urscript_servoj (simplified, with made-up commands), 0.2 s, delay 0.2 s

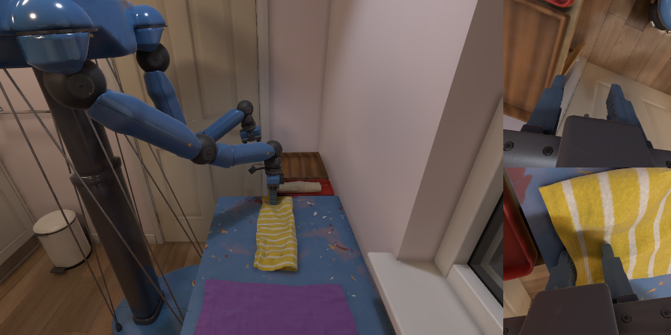R joints -42 41 37 -5 -83 43, 503 136 836, -1 -13 -99, 0 -99 13, 34. L joints 29 2 116 3 -111 -107, 414 386 942, 14 2 -99, -97 -17 -14, 51. Torso joints 743. Base. Camera 497 -779 1504, -7 87 -48, 100 6 -5
right: servoj([-0.7314, 0.7217, 0.6426, -0.0942, -1.4565, 0.7418])
right: rq_move(164)
left: servoj([0.4987, 0.0310, 2.0310, 0.0466, -1.9300, -1.8737])
left: rq_move(116)
set_torso([0.743])
set_base([0.000, 0.000, 0.0000])

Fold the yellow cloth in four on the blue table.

right: servoj([-0.7250, 0.6861, 0.7042, -0.0729, -1.4521, 0.7321])
right: rq_move(163)
set_base([0.000, 0.000, -0.0001])
